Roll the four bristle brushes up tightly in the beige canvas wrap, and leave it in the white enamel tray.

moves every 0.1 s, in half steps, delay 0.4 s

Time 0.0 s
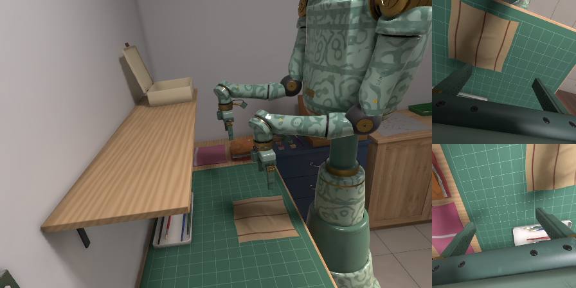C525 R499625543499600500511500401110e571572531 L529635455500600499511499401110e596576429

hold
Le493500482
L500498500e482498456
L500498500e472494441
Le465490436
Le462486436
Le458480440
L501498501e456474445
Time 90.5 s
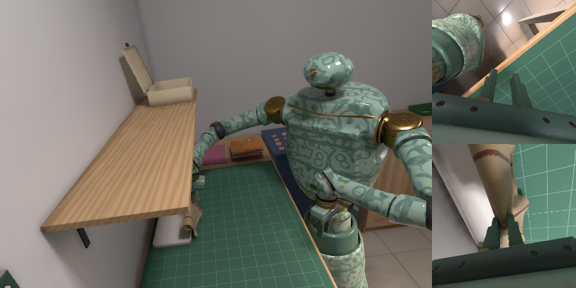C525 R444678489477597499597523504014e486624557 L572684430495600496423493437026e622622377

R442524501
R453522501
R475512500
R493504499
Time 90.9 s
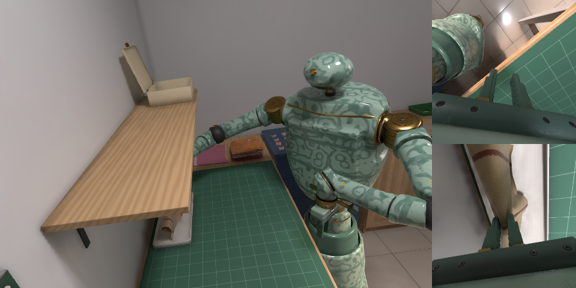C525 R423680491471596499595529505014e485626549 L572684430495600496423493437026e622622377

hold
hold
hold
hold
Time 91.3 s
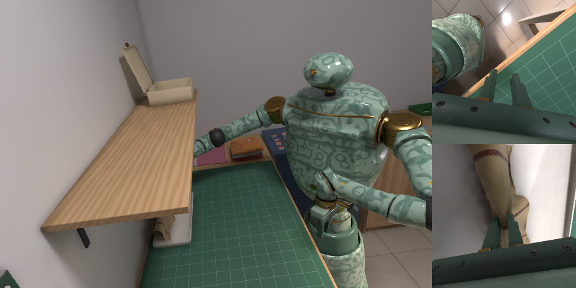C525 R414683491470595498595530505014e484626541 L572684430495600496423493437026e622622377

R501498499
R500498497
hold
hold
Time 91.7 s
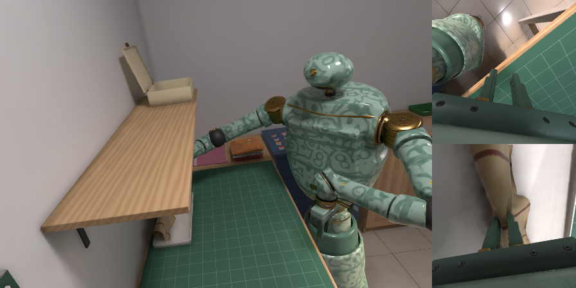C525 R414684491469595498595531505014e484627541 L572684430495600496423493437026e622622377

hold
hold
R497500500500500517500
R493500501498500533500
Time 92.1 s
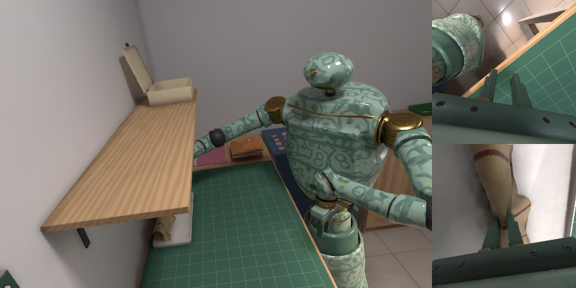C525 R414684491469595498595531505014e484627541 L572685430495600496423493437026e622622377

R493500501497500537500
R493500501497500537500
R494500500498500535500
R496500499497500534500
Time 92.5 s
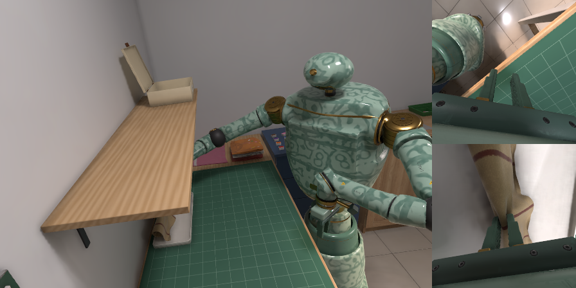C525 R414684491461592499592539505014e485627542 L572685430495600496423493437026e622622377

R497498500499500521500
R500498500
hold
hold
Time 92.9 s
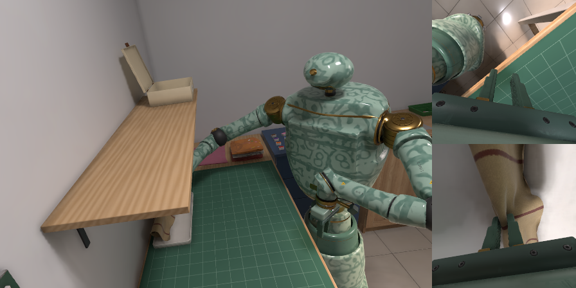C525 R412684491438578497578562504014e487630551 L572684430495600496423493437026e622622377

hold
hold
hold
R500486500
